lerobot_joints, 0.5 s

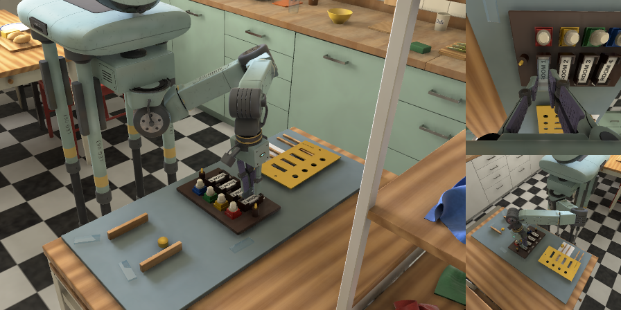R joints -57 115 77 108 67 100 36, 661 14 85, 0 14 -99, -100 -1 0, 19. Torso joints 568. Base. Camera 1330 -679 770, -62 58 -53, 67 74 1
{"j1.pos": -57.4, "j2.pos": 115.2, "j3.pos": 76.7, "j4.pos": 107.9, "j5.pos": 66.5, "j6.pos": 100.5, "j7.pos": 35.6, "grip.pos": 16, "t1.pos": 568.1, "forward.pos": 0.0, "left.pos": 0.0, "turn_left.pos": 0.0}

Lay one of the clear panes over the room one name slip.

{"j1.pos": -57.7, "j2.pos": 114.8, "j3.pos": 77.0, "j4.pos": 108.4, "j5.pos": 67.1, "j6.pos": 100.0, "j7.pos": 35.5, "grip.pos": 8, "t1.pos": 568.1, "forward.pos": -0.1, "left.pos": 0.2, "turn_left.pos": 0.0}
